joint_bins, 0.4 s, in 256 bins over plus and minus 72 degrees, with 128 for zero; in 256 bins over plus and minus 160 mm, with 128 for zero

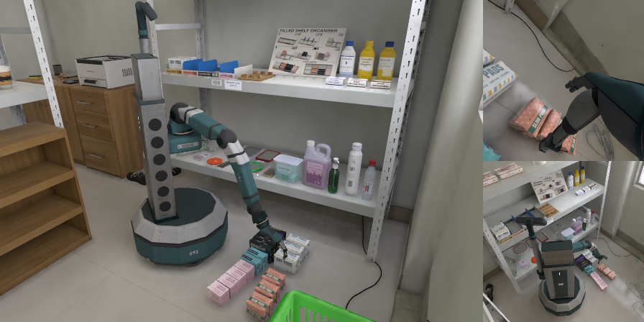R joints 65 95 61 -14 -9, 327 -559 215, -8 -4 -100, 53 -85 -1, 96, tips 15 -19 119, 21 113 120, 4 113 122. Torso joints 323. Base. Camera -311 -1660 1253, 36 84 -40, 92 -40 -1

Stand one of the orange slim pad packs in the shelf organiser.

128 139 110 137 128 255 128 128 128 128 128 128 128 128 128 128 128 128 128
